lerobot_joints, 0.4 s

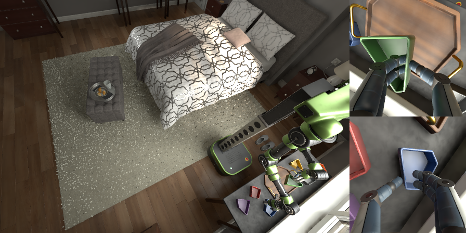R joints 9 4 88 -17 -106 -47, 517 -290 795, 24 17 -96, 78 56 29, 20, tips 0 -20 145, 12 18 146, -12 18 146. L joints -27 -2 103 -17 -113 -47, 450 48 847, 13 -30 -95, -32 89 -32, 0, tips 0 10 143, 12 -6 146, -12 -6 146. Torso joints 699. Base. Camera 40 -1087 2152, -40 28 -87, 44 89 9
{"right_j1.pos": 9.4, "right_j2.pos": 4.0, "right_j3.pos": 87.7, "right_j4.pos": -16.6, "right_j5.pos": -105.6, "right_j6.pos": -47.4, "right_grip.pos": 16, "right_thumb_x.pos": 0.0, "right_thumb_y.pos": -19.6, "right_thumb_z.pos": 145.3, "right_index_x.pos": 11.5, "right_index_y.pos": 18.0, "right_index_z.pos": 146.4, "right_middle_x.pos": -11.5, "right_middle_y.pos": 18.0, "right_middle_z.pos": 146.4, "left_j1.pos": -27.5, "left_j2.pos": -2.3, "left_j3.pos": 102.9, "left_j4.pos": -17.3, "left_j5.pos": -113.2, "left_j6.pos": -47.1, "left_grip.pos": 0, "left_thumb_x.pos": 0.0, "left_thumb_y.pos": 9.6, "left_thumb_z.pos": 143.1, "left_index_x.pos": 11.5, "left_index_y.pos": -5.7, "left_index_z.pos": 145.6, "left_middle_x.pos": -11.5, "left_middle_y.pos": -5.5, "left_middle_z.pos": 145.5, "t1.pos": 698.6, "forward.pos": 0.0, "left.pos": 0.0, "turn_left.pos": 0.0}

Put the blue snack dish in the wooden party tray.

{"right_j1.pos": 9.4, "right_j2.pos": 4.0, "right_j3.pos": 87.7, "right_j4.pos": -16.6, "right_j5.pos": -105.5, "right_j6.pos": -47.4, "right_grip.pos": 17, "right_thumb_x.pos": 0.0, "right_thumb_y.pos": -19.8, "right_thumb_z.pos": 145.4, "right_index_x.pos": 11.5, "right_index_y.pos": 18.7, "right_index_z.pos": 146.1, "right_middle_x.pos": -11.5, "right_middle_y.pos": 18.7, "right_middle_z.pos": 146.1, "left_j1.pos": -32.7, "left_j2.pos": 4.3, "left_j3.pos": 95.8, "left_j4.pos": -20.6, "left_j5.pos": -109.1, "left_j6.pos": -62.2, "left_grip.pos": 0, "left_thumb_x.pos": 0.0, "left_thumb_y.pos": -17.4, "left_thumb_z.pos": 127.0, "left_index_x.pos": 11.5, "left_index_y.pos": 17.0, "left_index_z.pos": 131.7, "left_middle_x.pos": -11.5, "left_middle_y.pos": 17.2, "left_middle_z.pos": 131.6, "t1.pos": 698.7, "forward.pos": 0.1, "left.pos": -0.1, "turn_left.pos": 0.0}
